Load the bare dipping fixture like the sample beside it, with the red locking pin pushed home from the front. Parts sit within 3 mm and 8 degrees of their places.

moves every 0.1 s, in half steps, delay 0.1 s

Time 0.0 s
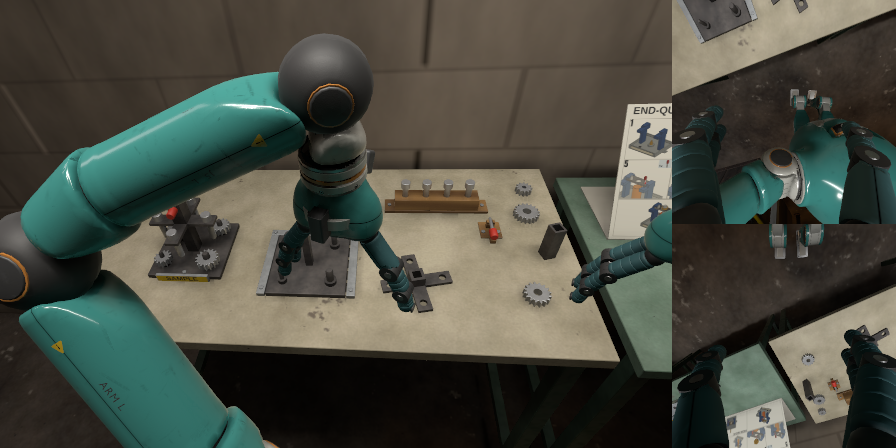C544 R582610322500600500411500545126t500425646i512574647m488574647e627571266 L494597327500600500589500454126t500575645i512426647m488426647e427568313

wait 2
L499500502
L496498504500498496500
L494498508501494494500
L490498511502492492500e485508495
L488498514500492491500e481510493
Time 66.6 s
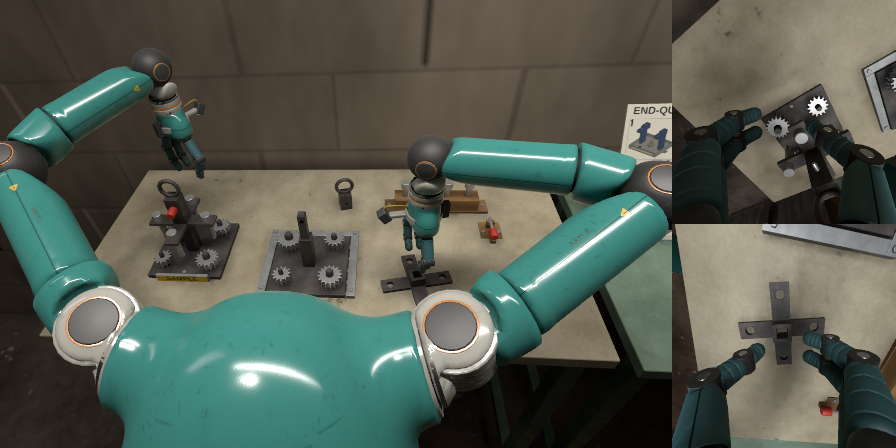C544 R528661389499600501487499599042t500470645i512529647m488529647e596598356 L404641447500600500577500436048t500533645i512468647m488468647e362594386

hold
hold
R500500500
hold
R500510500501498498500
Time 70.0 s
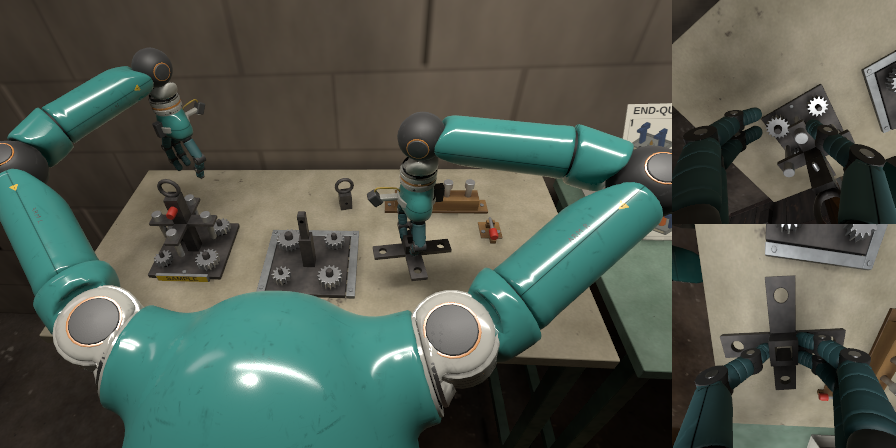C544 R523646388500600502492498600024t500479645i512520646m488520646e593593358 L404641447500600500577500436048t500533645i512468647m488468647e362594386

R422442495500508500500e438458552
R411458499500508500500e429462558
R406466505500508500500e420464558
R404470513500508500500e415466554
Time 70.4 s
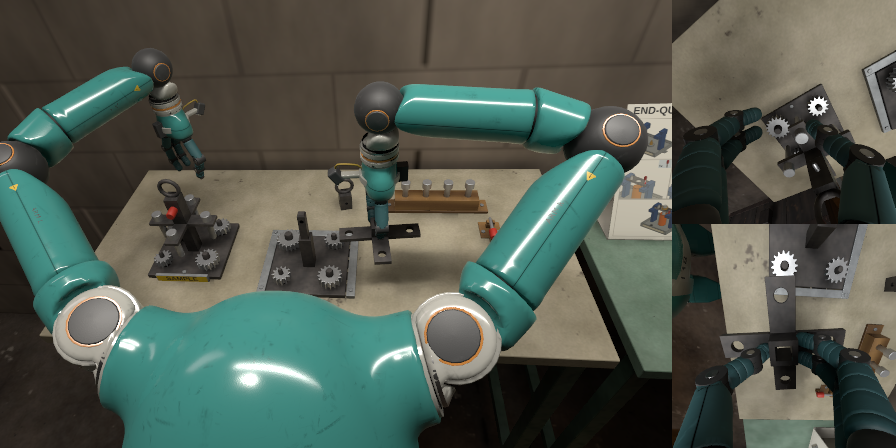C544 R506634388501600502498498600024t500479645i512520646m488520646e580584369 L404641447500600500577500436048t500533645i512468647m488468647e362594386

R408472524499508502500e414472547
R412472534499506502500e415476541
R415472545500506500500e415482536
R420478549502506501500e418488531
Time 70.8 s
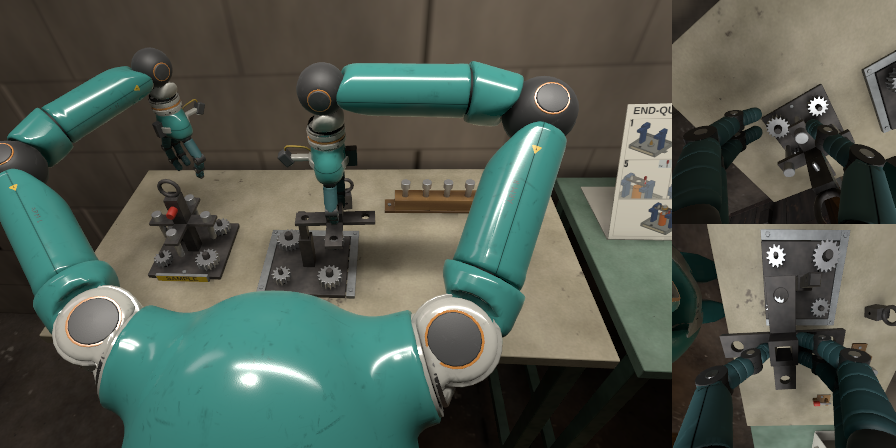C544 R486629394501600501503499600024t500479645i512520646m488520646e562578379 L404641447500600500577500436048t500533645i512468647m488468647e362594386

R425490548502506501500e424496527
R441504538e440502522
R469522522500502500500e468510515
R489524508e492508507
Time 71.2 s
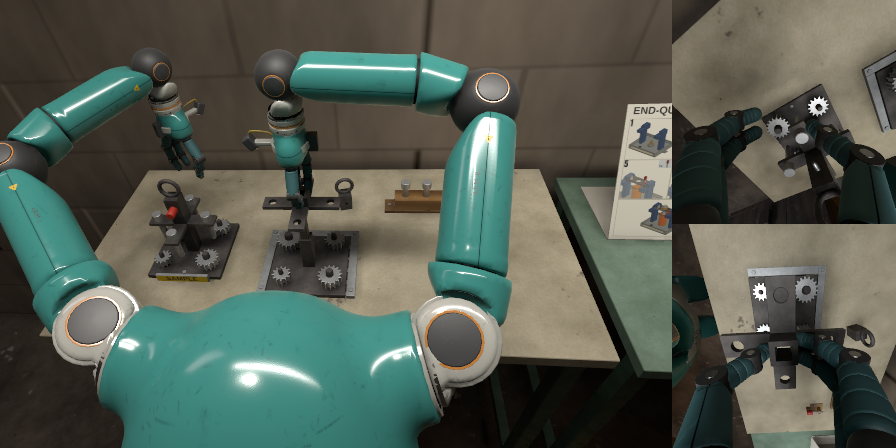C544 R471628403501600501506499600024t500479645i512520646m488520646e545577386 L404641447500600500577500436048t500533645i512468647m488468647e362594386

R499510502
hold
hold
hold
R500504500502500501500
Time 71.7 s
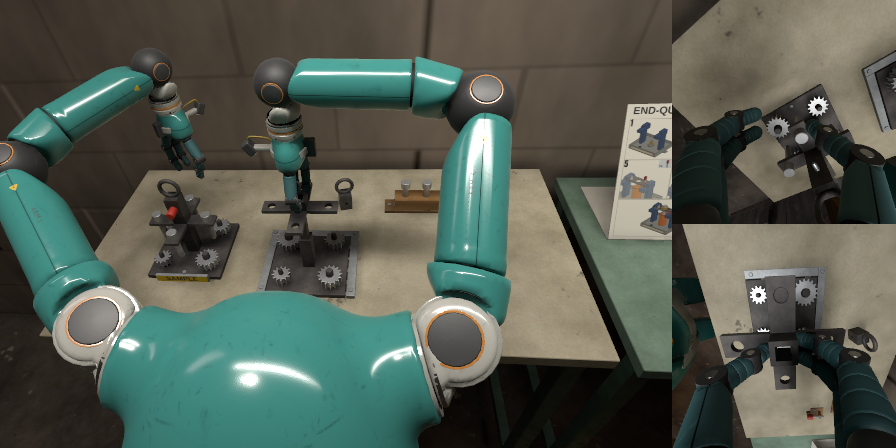C544 R471631403501600501507499600024t500479645i512520646m488520646e543578387 L404641447500600500577500436048t500533645i512468647m488468647e362594386

R501512498504500502500
R501514498
R500514500
R500516500
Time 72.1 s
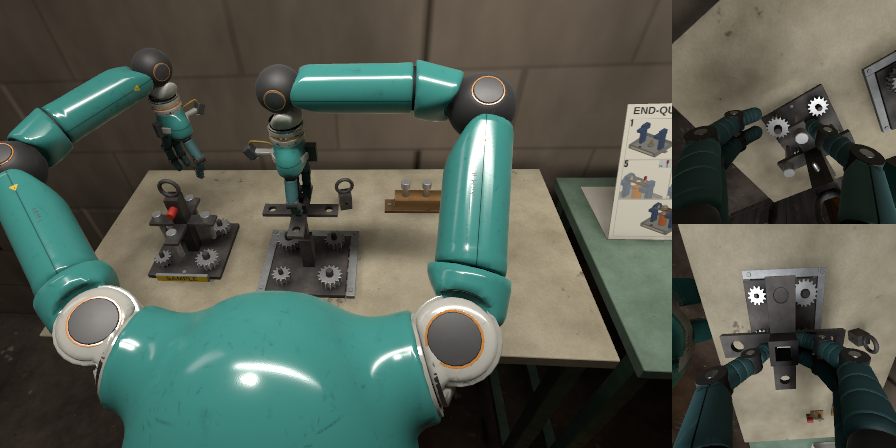C544 R471634403500600503507497600024t500479645i512520646m488520646e544579387 L404641447500600500577500436048t500533645i512468647m488468647e362594386

R500522500
R500534500
R500546500
R500550500
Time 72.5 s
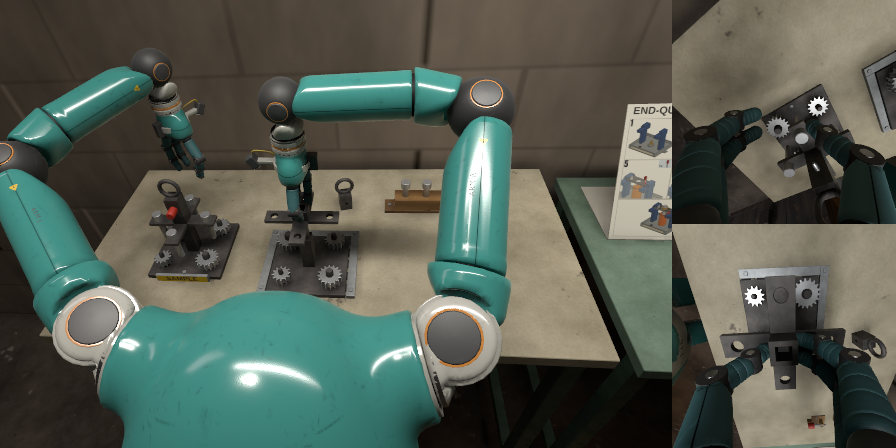C544 R471639403500600503507497600024t500479645i512520646m488520646e545581389 L404641447500600500577500436048t500533645i512468647m488468647e362594386

R498548499
R500534500
R500520500
R500506500
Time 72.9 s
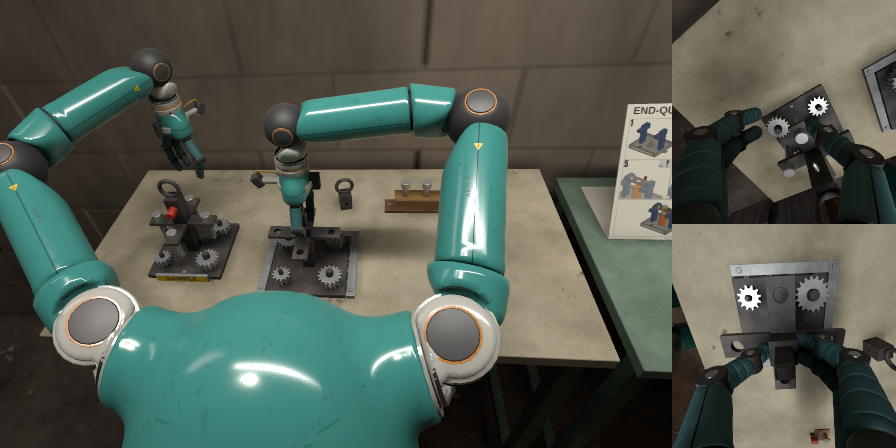C544 R471650403500600503507497600024t500479645i512520646m488520646e545586391 L404641447500600500577500436048t500533645i512468647m488468647e362594386

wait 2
R500500500t500512496i500491497m500490497
Rt500501500i500499500m500499500
Rt500498500i500502500m500501500
Rt500497500i500503500m500503500
Rt500497500i500504500m500504500
R501496498t500496500i500505500m500506500
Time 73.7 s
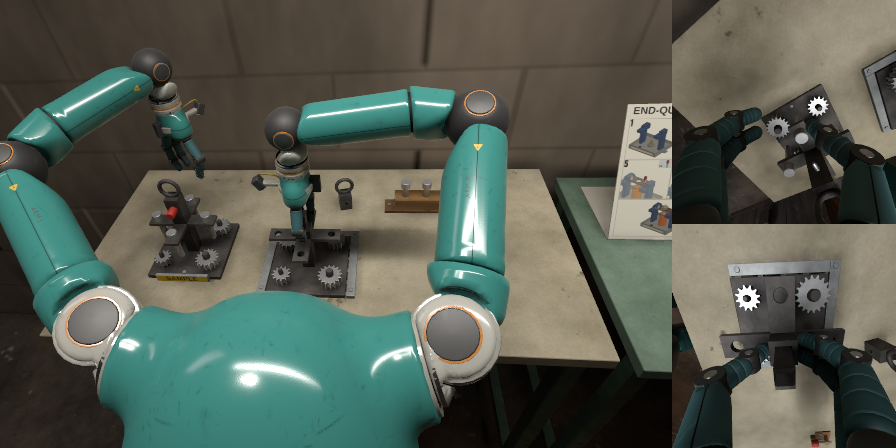C544 R471651403500600503507497600029t500476645i512522647m488522647e545587391 L404641447500600500577500436048t500533645i512468647m488468647e362594386

R501478498e499486493
R500458500m500503500e497474487
R500442500
R506436501t500499500
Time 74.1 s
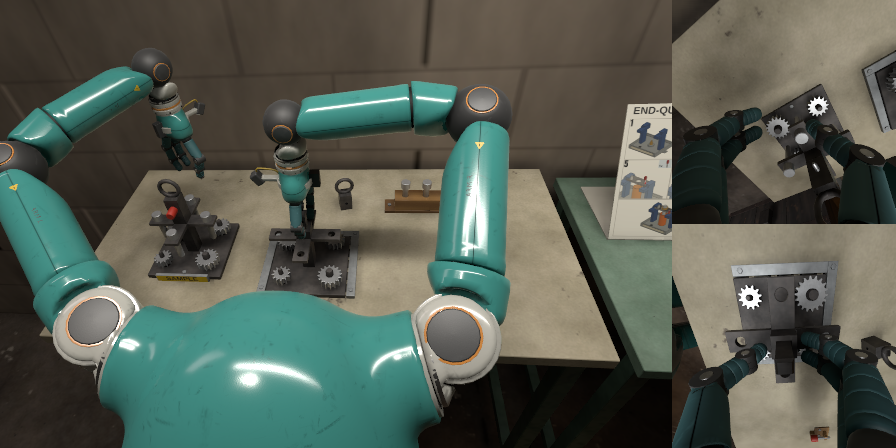C544 R471646403500600503507497600038t500473645i512527647m488527647e545584390 L404641447500600500577500436048t500533645i512468647m488468647e362594386

R531446513500494500500
R561462526500486500500
R585484535503478499500
R594502540503474499500
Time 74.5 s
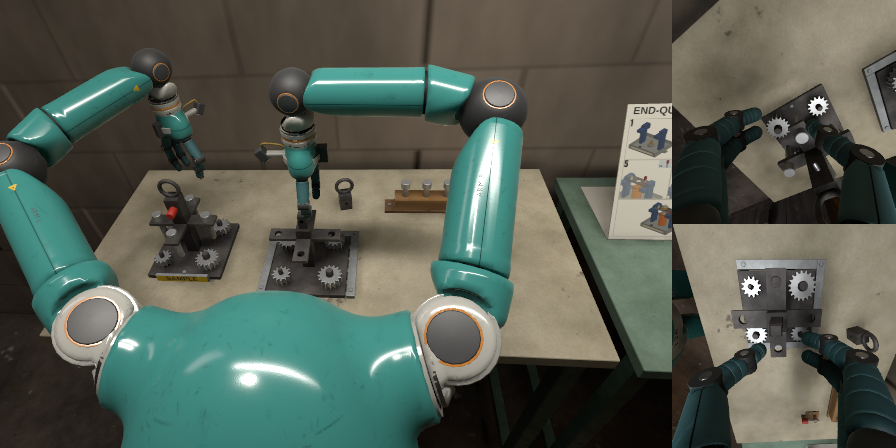C544 R477635406500600503502497600039t500472645i512527647m488527647e550581387 L404641447500600500577500436048t500533645i512468647m488468647e362594386

R595514543503470499500e573526478
R592518548503468499500e565526477
R587518554503468499500e554528480
R583516561503468499500
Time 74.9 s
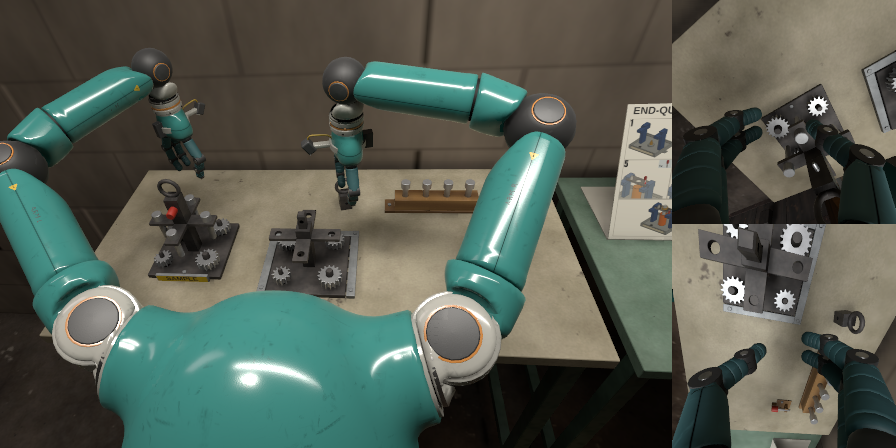C544 R498637415499600505480495598039t500472645i512527647m488527647e566587382 L404641447500600500577500436048t500533645i512468647m488468647e362594386

R578516568503468499500
R573518574503468499500
R566518578502470501500
R561518579502472501500
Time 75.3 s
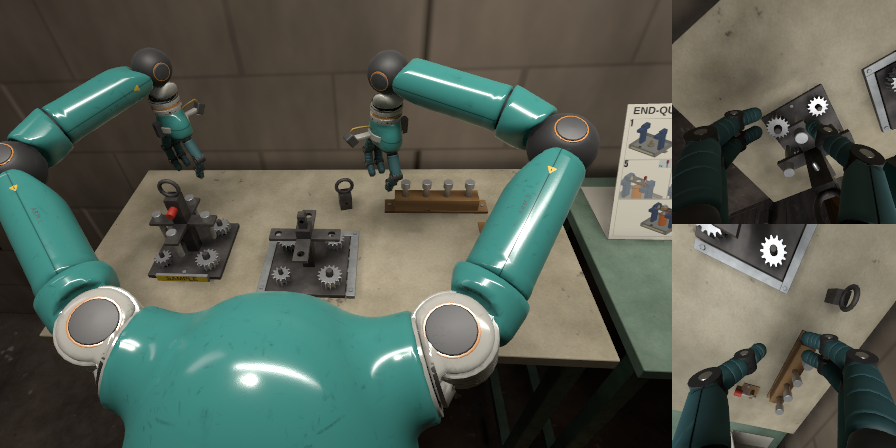C544 R515640430497600506458494591039t500472645i512527647m488527647e574593380 L404641447500600500577500436048t500533645i512468647m488468647e362594386

R558522576503476499500e494516513
R549528567503480499500
R531534542
R512536517
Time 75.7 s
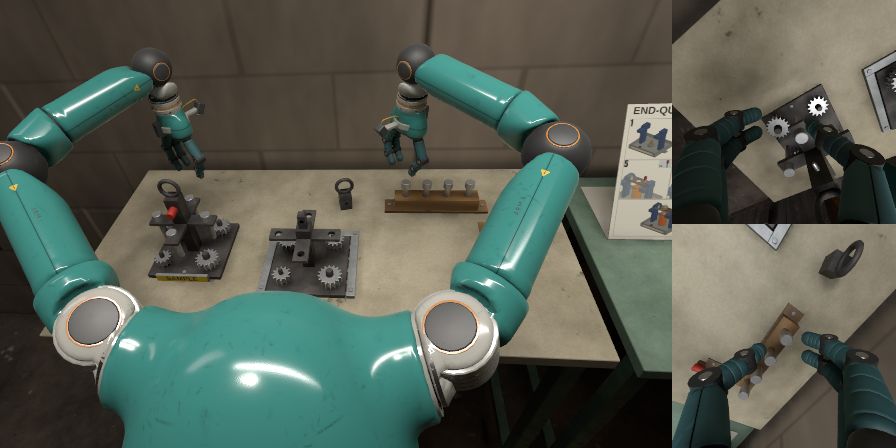C544 R527645446495600506443493582039t500472645i512527647m488527647e573598383 L404641447500600500577500436048t500533645i512468647m488468647e362594386

R503522504
hold
hold
hold
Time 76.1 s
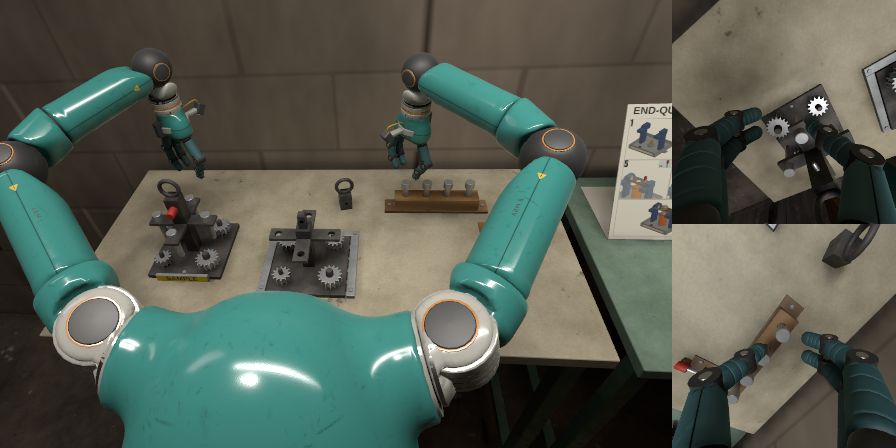C544 R529650448495600506442492581039t500472645i512527647m488527647e574601384 L404641447500600500577500436048t500533645i512468647m488468647e362594386

R498514499t500502500i500498500m500498500
R498528499500498500500t500508498i500493498m500493498
R498538499t500502500i500498500m500497500
R500538500t500509498i500493498m500492498
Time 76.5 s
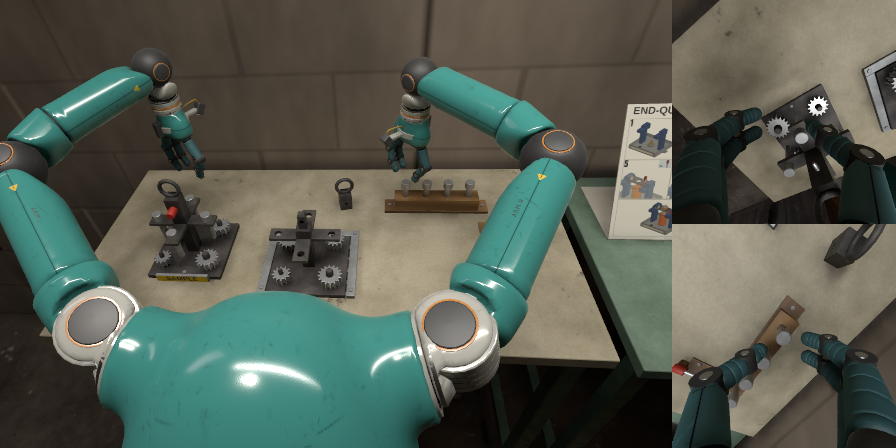C544 R529653448496600506441492581035t500474645i512525646m488526647e574602384 L404641447500600500577500436048t500533645i512468647m488468647e362594386

R500532500t500498501i500501501m500501501
R500522500t500505499i500496499m500496499
R500510500t500497501i500502501m500503501
hold
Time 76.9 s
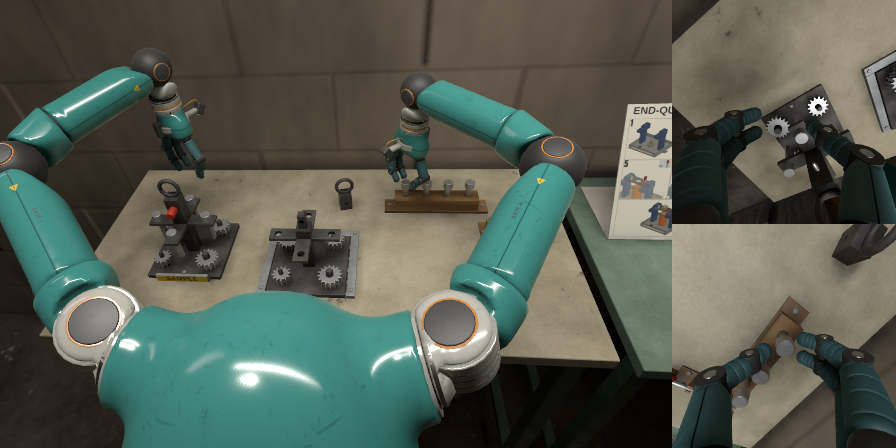C544 R528660448496600506441492580027t500478645i512522646m488522646e575605384 L404641447500600500577500436048t500533645i512468647m488468647e362594386

hold
Rm500501500
Rt500503500i500496500m500496500
Rt500504500m500495500
Ri500495500m500495500
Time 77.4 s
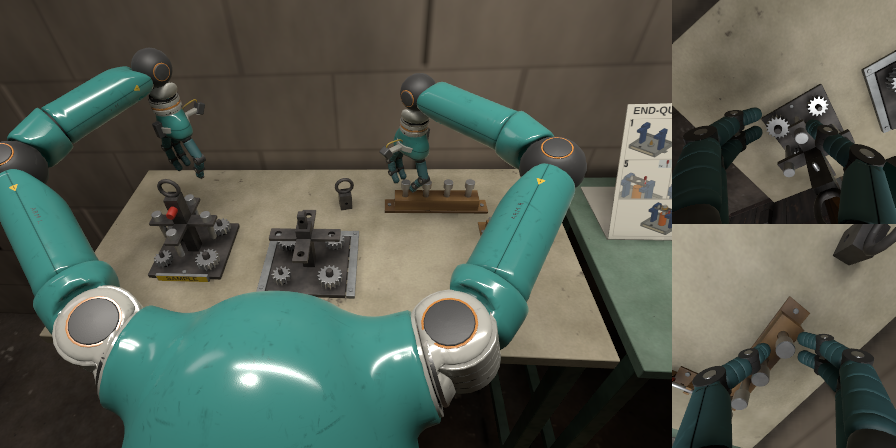C544 R528660448495600506441492580028t500477645i512522646m488522647e575605384 L404641447500600500577500436048t500533645i512468647m488468647e362594386

Rt500504500i500496500m500495500
Rt500504500i500496500m500495500
Rt500504500i500496500m500495500
Rt500504500i500496500m500495500
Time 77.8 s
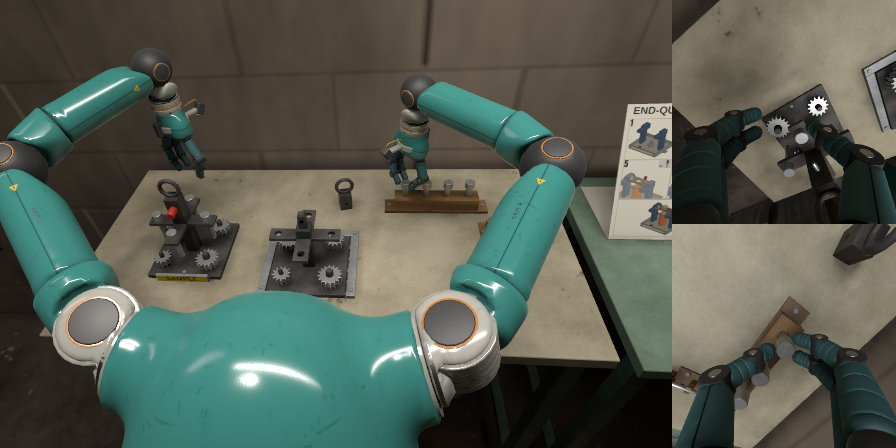C544 R528660448495600506441492580018t500482645i512517646m488516647e575605384 L404641447500600500577500436048t500533645i512468647m488468647e362594386

Rt500499500i500496500m500499500
Ri500495500
Rt500508497i500495498m500493497
Rt500518493i500490496m500487495
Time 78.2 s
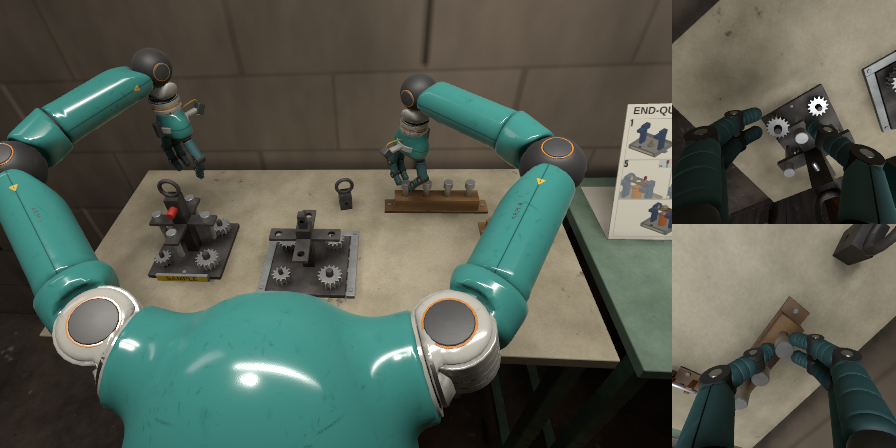C544 R528660448495600506441492580016t500481645i512513647m488515647e575605384 L404641447500600500577500436048t500533645i512468647m488468647e362594386

Rt500519493m500487495
R500498500t500516493i500490495m500487495
R500480500i500489495
R498458499
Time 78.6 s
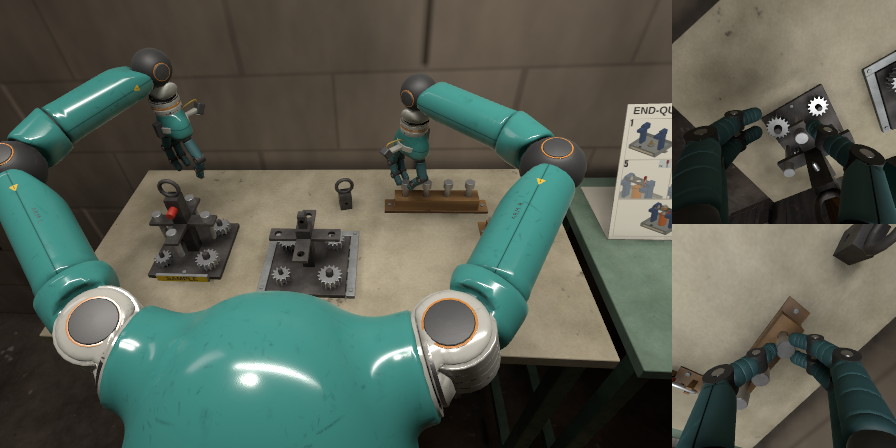C544 R529660448496600506441493580012t500485645i512513646m488514646e575605384 L404641447500600500577500436048t500533645i512468647m488468647e362594386

R499442497e493472496
R493434496t500516493i500488495m500486494e488466496
R470436483500492500500t500518491i500486494m500484493
R442446469500480500500t500520490i500485493m500482492
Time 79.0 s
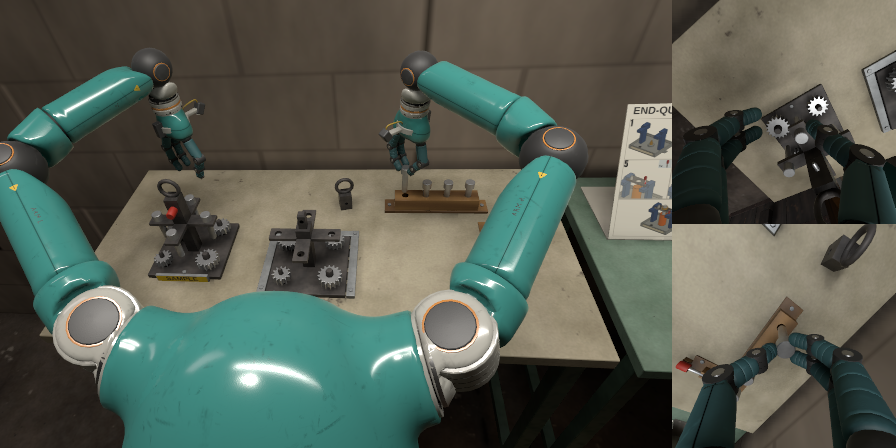C544 R527647447495600506441492580012t500485645i512513646m488514646e574600383 L404641447500600500577500436048t500533645i512468647m488468647e362594386

R423456457500472500500t500521489i500484493
R416464454500470500500t500521490
R416472454500466500500e467478513
R416476454500464500500
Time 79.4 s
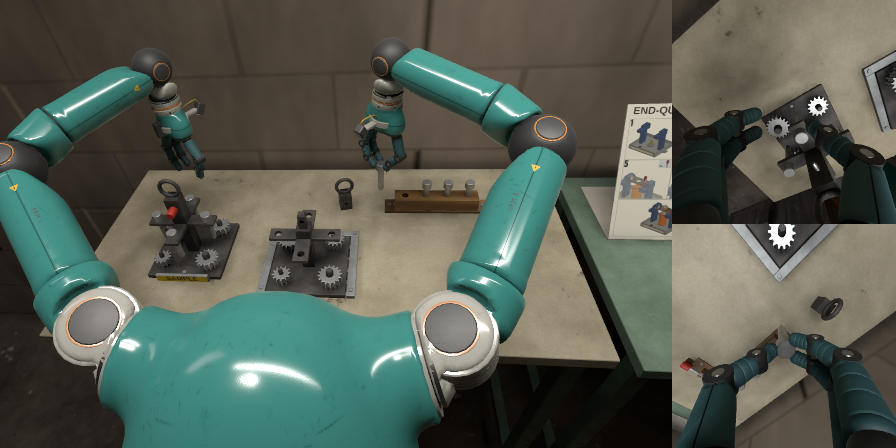C544 R511638438494600506425492566011t500485644i512513646m488514646e569595385 L404641447500600500577500436048t500533645i512468647m488468647e362594386

R416478454500464500500
R416480454500466500500
R416480454500466500500
R414482453500466500500e448482514
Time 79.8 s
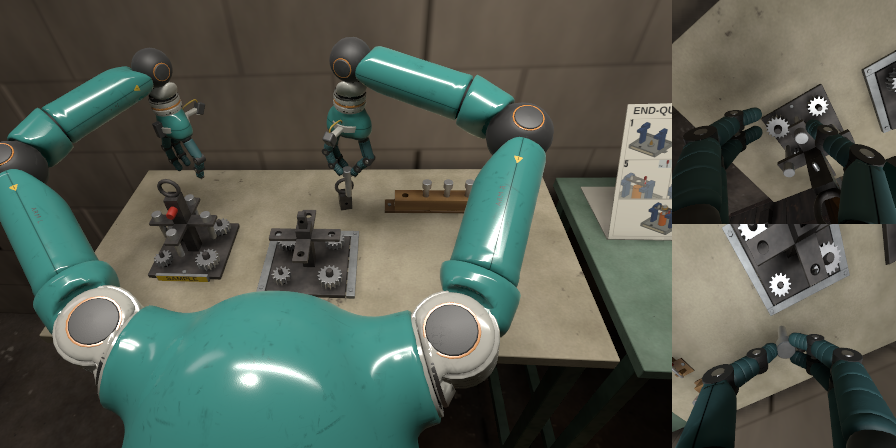C544 R493634428493600504410492544011t500485645i512513646m488514646e561592388 L404641447500600500577500436048t500533645i512468647m488468647e362594386

R416484454500470500500e444482515
R423490457500476500500e446488514
R442502469499484502500e463498511
R466512483e479502507
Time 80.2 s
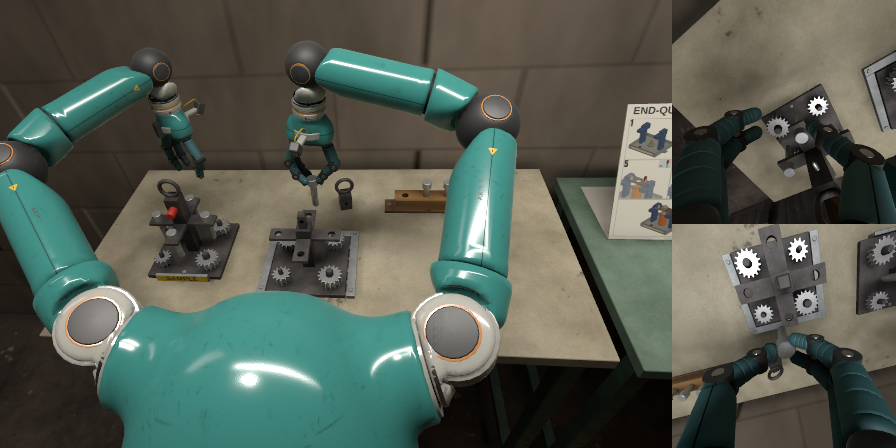C544 R475631419493600503403493524011t500485644i512513646m488514646e549589391 L404641447500600500577500436048t500533645i512468647m488468647e362594386

R486508493
hold
hold
hold
R502508501
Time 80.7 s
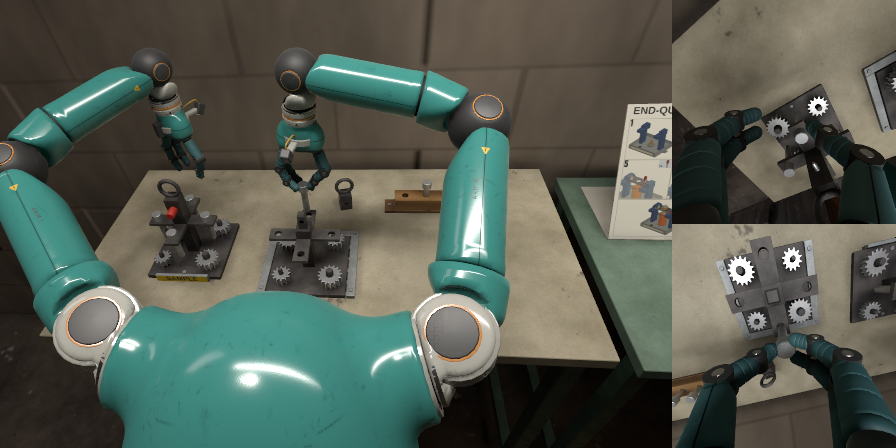C544 R472633417492600502403492523011t500485644i512513646m488514646e546589392 L404641447500600500577500436048t500533645i512468647m488468647e362594386

R502514501
R502516501
R502516501
R500518500
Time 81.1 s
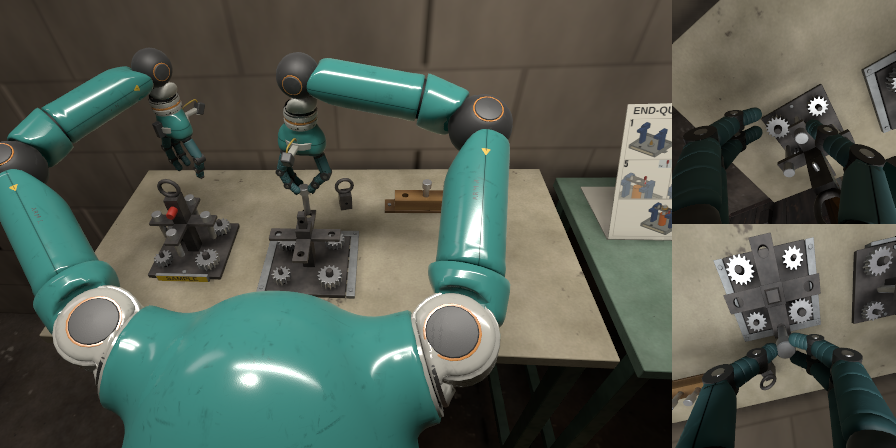C544 R473635417492600502403492523011t500485644i512513646m488514646e547590392 L404641447500600500577500436048t500533645i512468647m488468647e362594386

R500520500
R500530500
R500542500
R500550500
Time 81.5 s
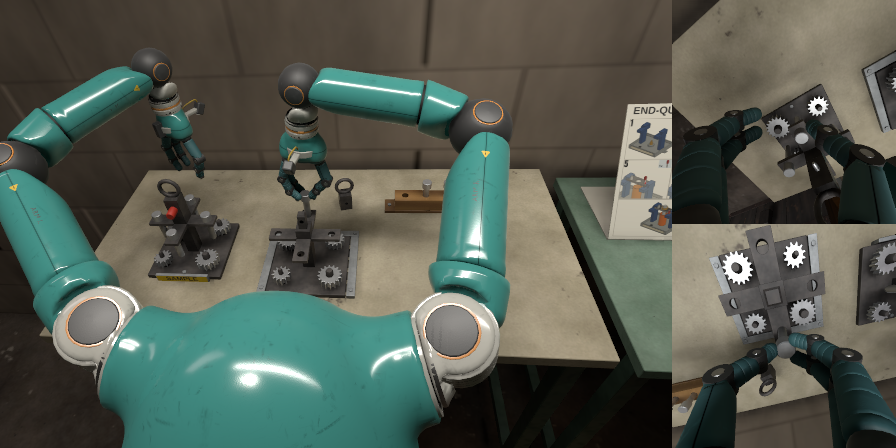C544 R473640417492600502403492523011t500485644i512513646m488514646e548592393 L404641447500600500577500436048t500533645i512468647m488468647e362594386

R500548500
R500534500e503512504
R500520500e499504502
R500508500
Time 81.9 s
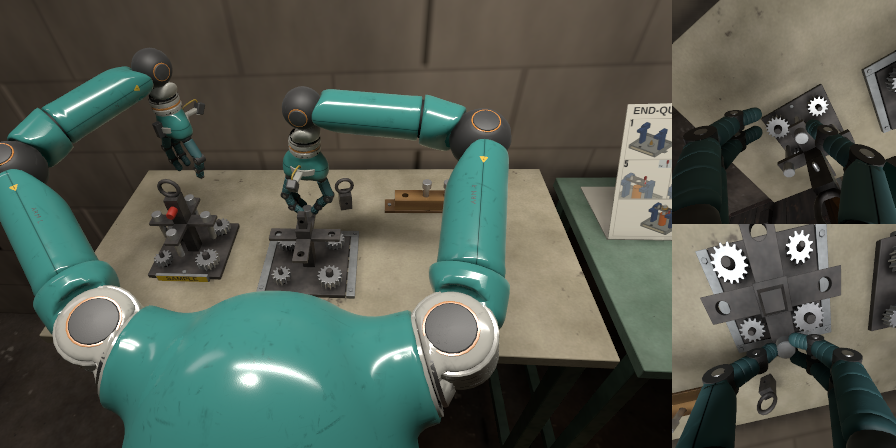C544 R473650417492600502403492523011t500485644i512513646m488514646e549597395 L404641447500600500577500436048t500533645i512468647m488468647e362594386

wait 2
Rt500511496i500491497m500490497
R500500500t500499500i500499500m500499500
Rt500499500i500501500m500501500
R500500500t500498500i500503500m500503500
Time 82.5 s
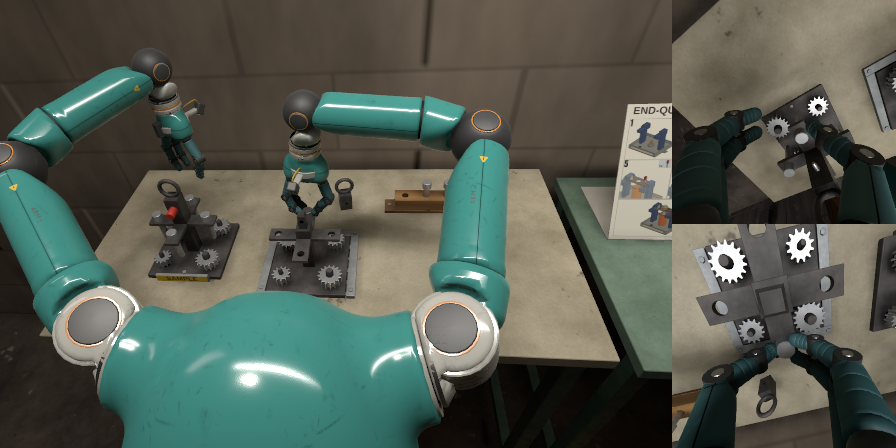C544 R473651417492600502403492523013t500484645i512514646m488514647e549597395 L404641447500600500577500436048t500533645i512468647m488468647e362594386

Rt500497500i500504500m500504500
R500496500t500493500i500508500m500508500
R502480501t500492500i500508500m500508500
R507464504t500495500i500506500m500505500
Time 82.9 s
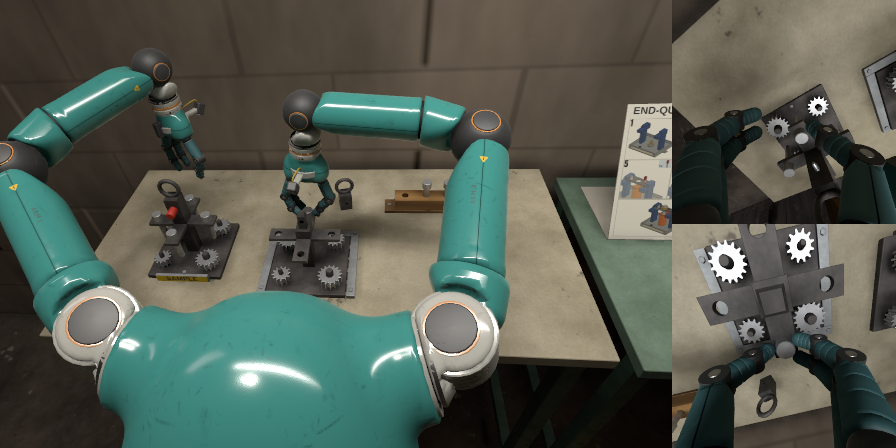C544 R473650417492600502403492523021t500480645i512518646m488518647e549597395 L404641447500600500577500436048t500533645i512468647m488468647e362594386

R537466516500506500500
R568478529500514500500
R589490537500522500500e559496476
R592496539500526500500
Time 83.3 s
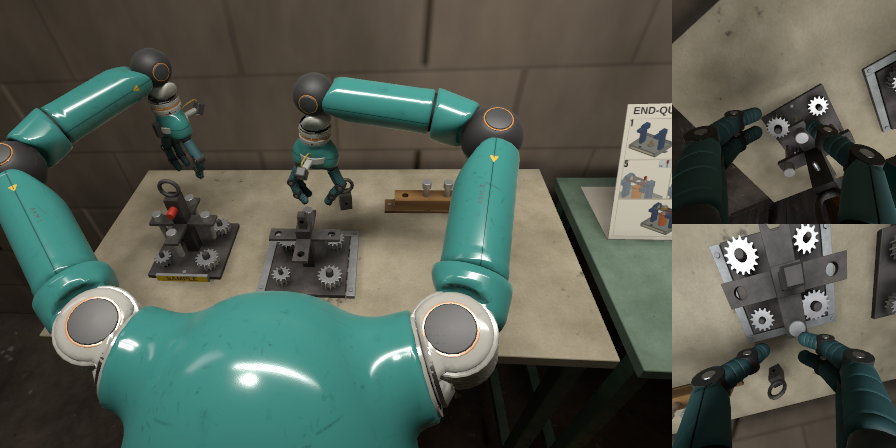C544 R480644420492600503404492528031t500475645i512524646m488523647e554595392 L404641447500600500577500436048t500533645i512468647m488468647e362594386

R591498541500530500500
R591500541498532499500
R594500540498532499500
R594502540501532498500e542502474
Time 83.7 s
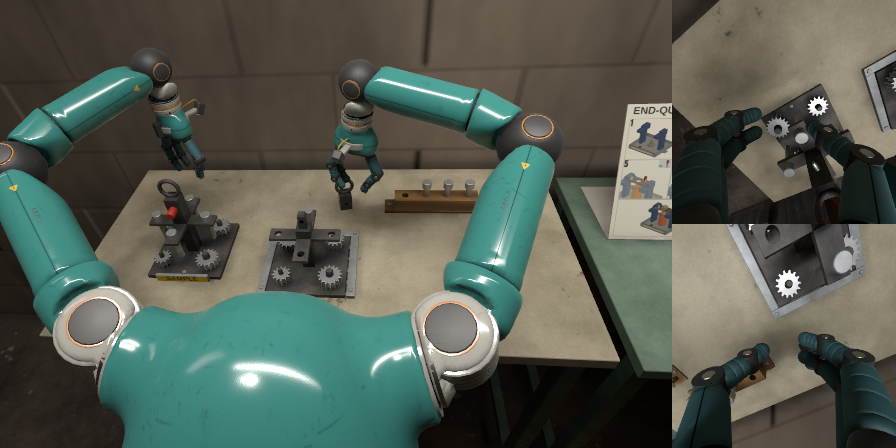C544 R500644429493600504413492548031t500475645i512524646m488523647e566596387 L404641447500600500577500436048t500533645i512468647m488468647e362594386

R591502541501532498500e537500474
R590502540500532500500e531502478
R592506539500530500500
R592506539500528500500
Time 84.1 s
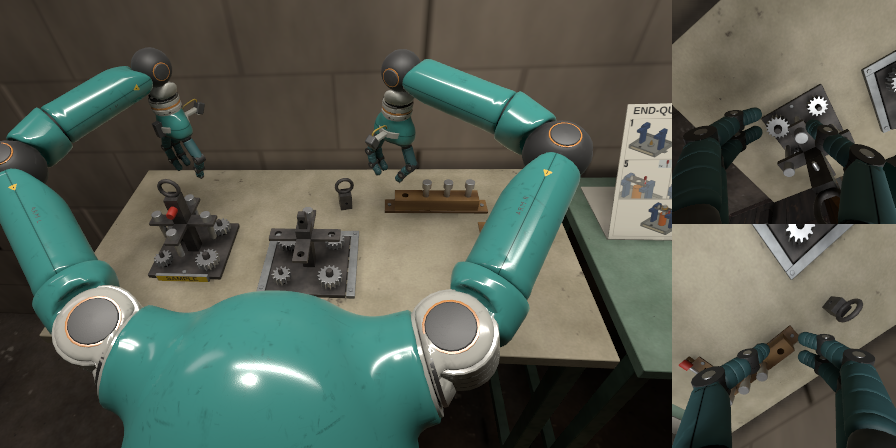C544 R520644438494600505427492568031t500475645i512524646m488523647e575597382 L404641447500600500577500436048t500533645i512468647m488468647e362594386

R586508538501524498500
R575514533501518498500
R547524521
R518528509
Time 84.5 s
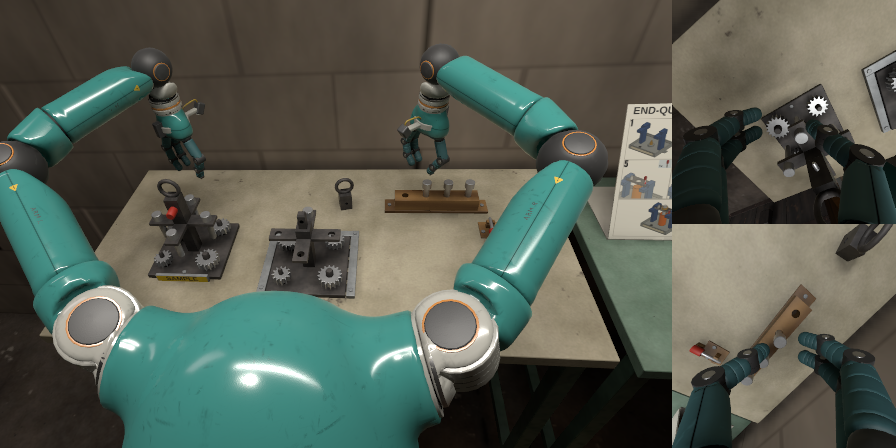C544 R539646446495600506440492579031t500475645i512524646m488523647e579600379 L404641447500600500577500436048t500533645i512468647m488468647e362594386

R504520502
R500506500500500500500
hold
hold
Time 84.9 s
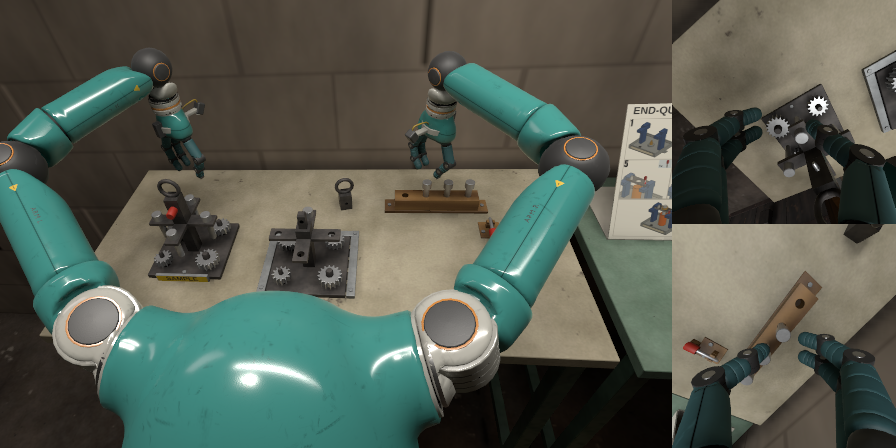C544 R541650447495600506440492580031t500475645i512524646m488523647e580602379 L404641447500600500577500436048t500533645i512468647m488468647e362594386

R498516499
R498532499
R500540500e505510498
R500538500e502504501
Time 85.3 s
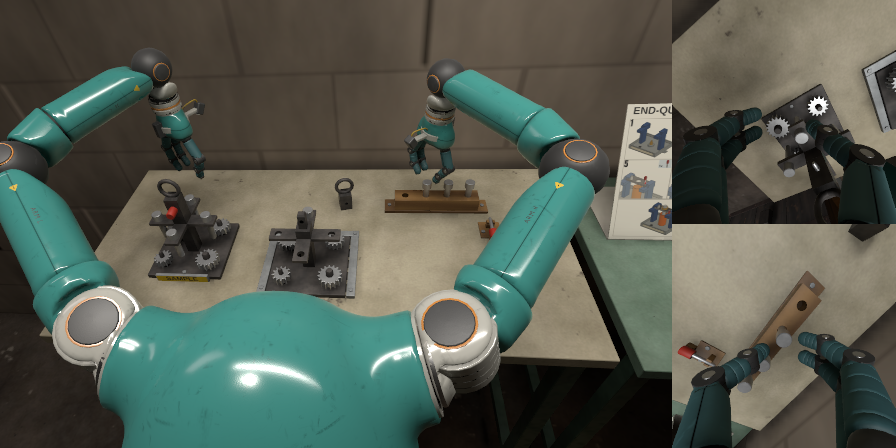C544 R541654447495600506440493580031t500475645i512524646m488523647e580603379 L404641447500600500577500436048t500533645i512468647m488468647e362594386

R500530500500502500500e502506501
R500522500
R500512500
hold
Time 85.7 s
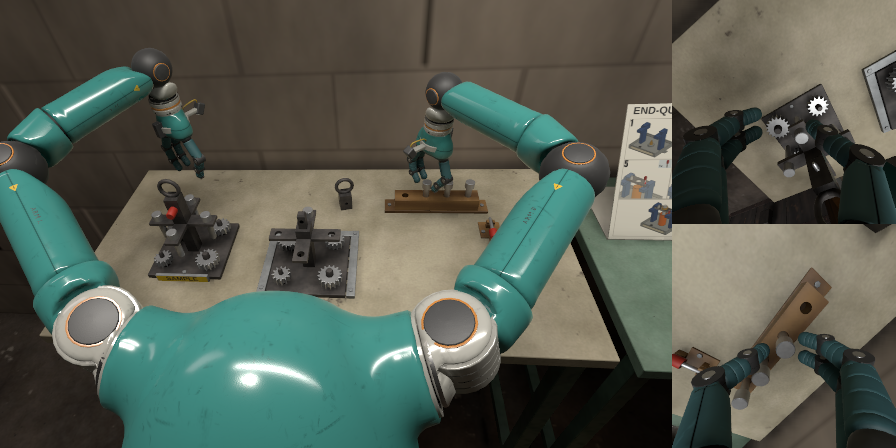C544 R541660447495600506441493580031t500475645i512524646m488523647e581604379 L404641447500600500577500436048t500533645i512468647m488468647e362594386

hold
Rt500503500i500496500m500495500
Rt500504500
Ri500496500m500495500
Rt500504500i500496500m500494500
Rt500504500i500496500m500495500
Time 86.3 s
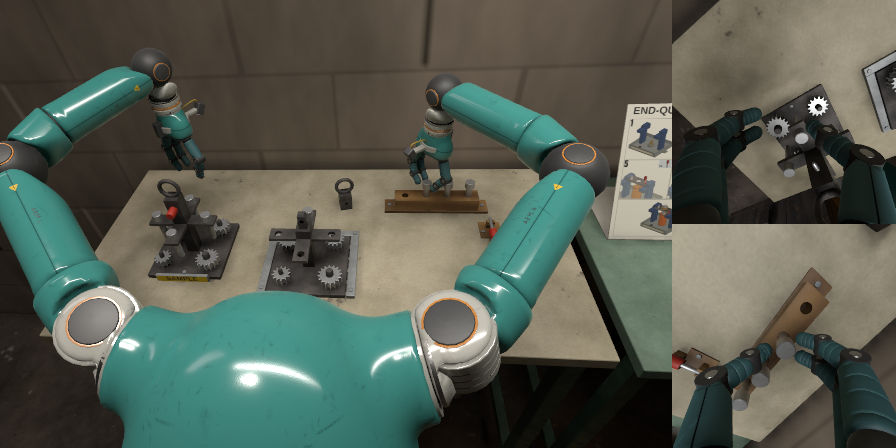C544 R541660447495600506441493580024t500479645i512520646m488519647e581605379 L404641447500600500577500436048t500533645i512468647m488468647e362594386

Rt500504500i500496500m500495500
Rt500504500i500496500m500494499
Rt500499500i500496500m500499499
Ri500496500
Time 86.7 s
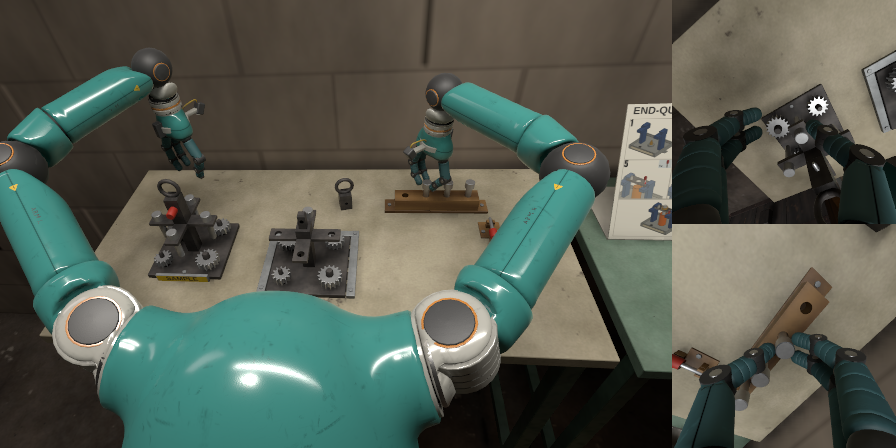C544 R541660447495600506441492580016t500482645i512516646m488515647e581605379 L404641447500600500577500436048t500533645i512468647m488468647e362594386

Ri500495500
Ri500495500
Rt500504499i500498499m500497499
Rt500511496i500495497m500493498
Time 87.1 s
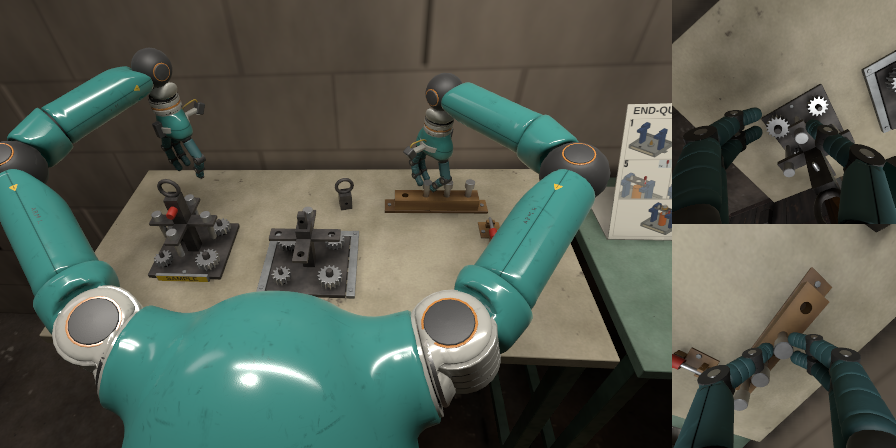C544 R541660447495600506441492580016t500480645i512512647m488514646e581605379 L404641447500600500577500436048t500533645i512468647m488468647e362594386

Rt500512496i500494497m500492498
R500496500t500513495i500492496m500491497
R500478500t500514495i500490496m500490496
R498456499t500514494i500489495m500489495
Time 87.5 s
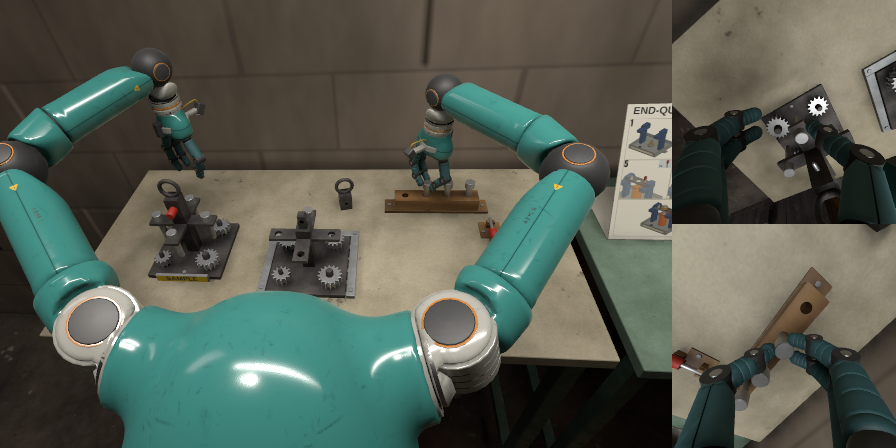C544 R541660447496600506441493580013t500483645i512512646m488513646e581605379 L404641447500600500577500436048t500533645i512468647m488468647e362594386

R494442499t500515494m500488495
R485436499t500516493i500488495m500487495
R453444497500506500500t500518492i500486494m500485494
R420456494500512500500t500520490i500484493m500484493
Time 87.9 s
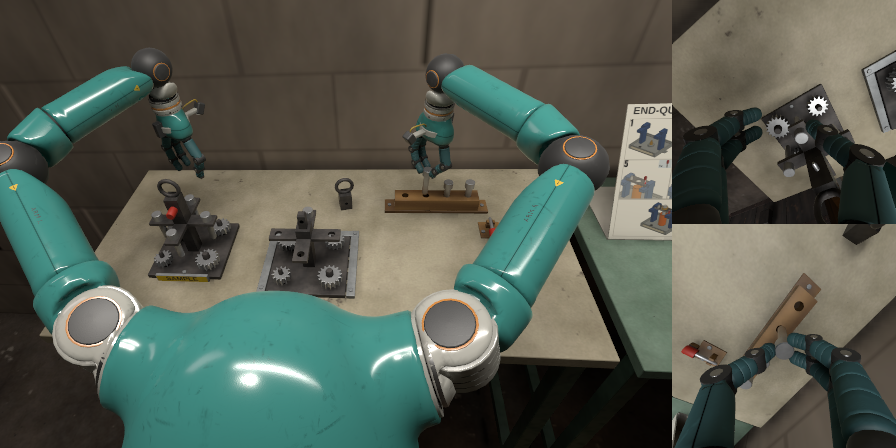C544 R540649447495600506441492580012t500483645i512512646m488513646e579601379 L404641447500600500577500436048t500533645i512468647m488468647e362594386

R403466492500516500500t500521490m500483493e450472529
R397470491500518500500
R396472489500520500500
R397474487500522500500
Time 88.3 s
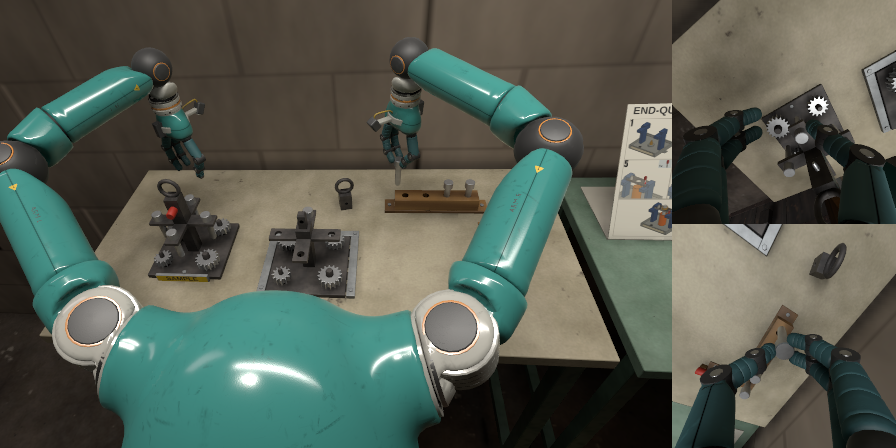C544 R520641446496600507450492587011t500484644i512511646m488513646e569595385 L404641447500600500577500436048t500533645i512468647m488468647e362594386

R400474482500522500500
R402472474499522502500e441474515
R404472464499524502500e442468509
R409472455500524500500
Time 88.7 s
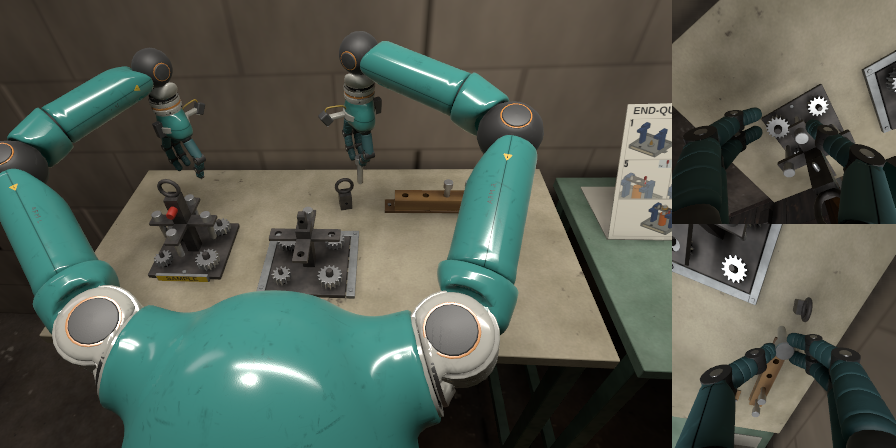C544 R499635441498600507465493593011t500484644i512511646m488513646e556591390 L404641447500600500577500436048t500533645i512468647m488468647e362594386

R413472446500524500500
R417472437499524502500
R424474429499522502500
R430476425500522500500e461466489
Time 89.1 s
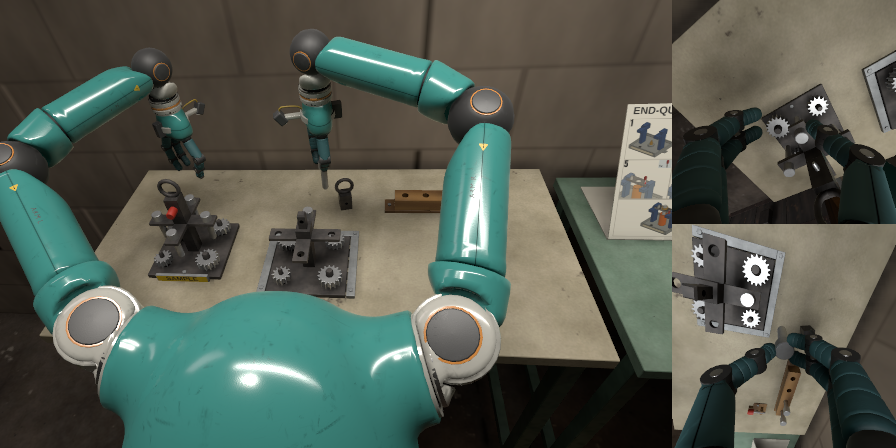C544 R479630430499600507483493598011t500484644i512511646m488513646e545585390 L404641447500600500577500436048t500533645i512468647m488468647e362594386

R432480422500522500500e457464488
R432488422499520502500e456470489
R436506426499518502500
R447526436500514500500
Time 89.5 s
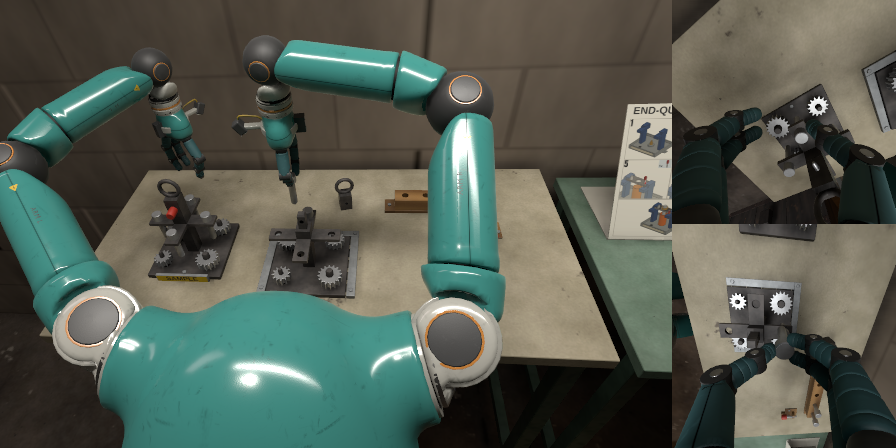C544 R464625413500600508498492600011t500484644i512511646m488513646e536578388 L404641447500600500577500436048t500533645i512468647m488468647e362594386

R466536461500508500500
R486538484499504502500
R497524496
hold
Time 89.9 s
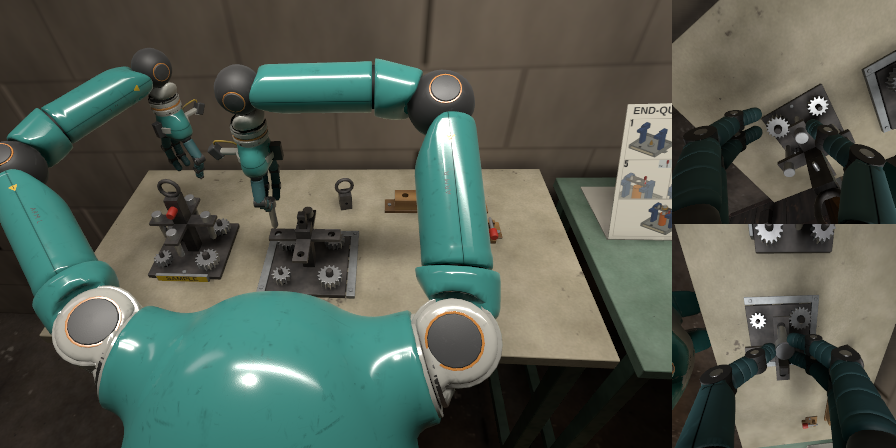C544 R456632404501600508506492600011t500484644i512511646m488513646e530578389 L404641447500600500577500436048t500533645i512468647m488468647e362594386

hold
hold
R504506502498500499500m500482492
R505514503499500497500
